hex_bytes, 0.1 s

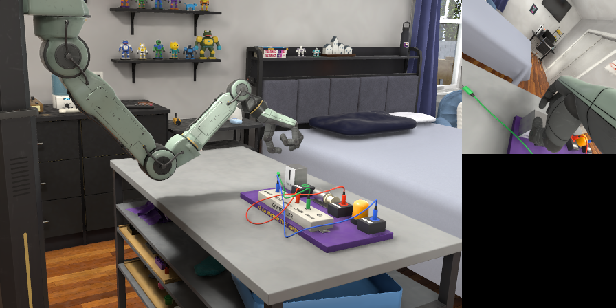R 192 405 1635, 19 98 -9, 97 -18 15, 11, tips 22 35 128, 24 78 130, 8 52 90, -13 48 79. Base. Camera 536, 1 24 97, 100 -2 0

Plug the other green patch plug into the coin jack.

9107F685284D8D7842E68800800800800800800800800800800800800800800800
